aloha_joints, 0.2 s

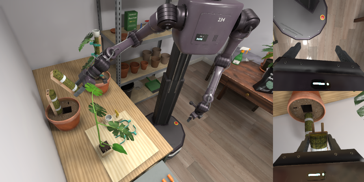R joints -43 24 53 110 -18 -52 69, 255 -709 1094, 28 -72 -64, 94 35 2, 56. L joints -16 10 -29 60 -7 -57 63, 141 167 667, -26 9 -96, -44 88 20, 110. Torso joints 939. Base. Camera 870 -473 1665, -72 12 -68, 9 99 8
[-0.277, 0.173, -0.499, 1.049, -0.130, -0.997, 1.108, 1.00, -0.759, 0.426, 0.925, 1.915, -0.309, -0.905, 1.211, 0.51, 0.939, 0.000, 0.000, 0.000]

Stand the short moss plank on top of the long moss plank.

[-0.278, 0.173, -0.498, 1.049, -0.131, -0.997, 1.107, 1.00, -0.753, 0.471, 0.948, 1.877, -0.301, -0.862, 1.177, 0.42, 0.939, 0.000, 0.000, 0.000]
